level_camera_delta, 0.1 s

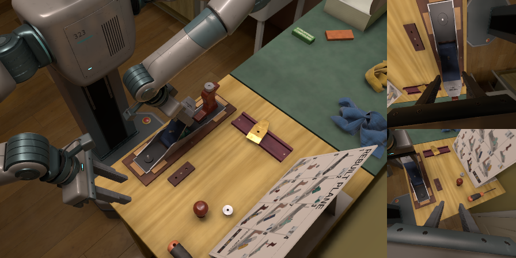R -190 765 338, 49 86 13, 25 0 -97, 46. L -62 847 617, 30 91 30, -70 0 72, 67. Base. Camera 959, -2 83 55, 100 3 0

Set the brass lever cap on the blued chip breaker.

R500500500 L497489496 B500500500
